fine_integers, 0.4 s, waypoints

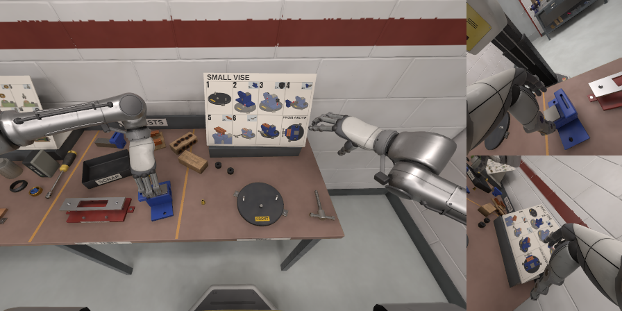R 561 -301 225, 54 13 -83, 57 67 48, 104, tips 9 -10 133, 25 112 135, 7 113 135, -11 113 131. L 472 264 130, 0 0 -100, 96 27 0, 71, tips 12 -7 134, 25 -95 136, 6 -94 135, -11 -95 131. Base. Camera 132 -1 660, 65 -1 -76, -1 -100 0
56120,-30108,22490,10031,24268,4739,10370,875,-1005,13305,2488,11231,13490,651,11273,13532,-1139,11318,13132,47202,26430,12967,18915,25073,21,7139,1150,-732,13389,2480,-9532,13568,636,-9449,13534,-1123,-9474,13123,0,0,0

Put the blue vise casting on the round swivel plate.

56146,-30089,22487,10028,24267,4733,10370,877,-993,13308,2491,11221,13493,655,11266,13535,-1140,11305,13136,47208,26522,9346,19031,24997,20,6036,1177,-1345,13388,2479,-9123,13569,635,-9076,13535,-1125,-9219,13124,0,0,0
